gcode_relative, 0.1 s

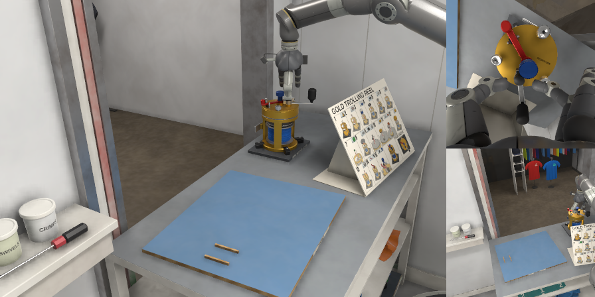R 775 -93 1022, 0 0 -100, 40 -92 0, 43, tips 0 -35 158, 30 122 160, 0 32 160, -30 121 160. Base. Camera 98 1320 1522, 52 -75 -41, -83 -56 -4

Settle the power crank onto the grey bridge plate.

G91 G1 X-4.7 Y-2.8 Z6.1 A0.0 B0.0 C0.0 S44.3
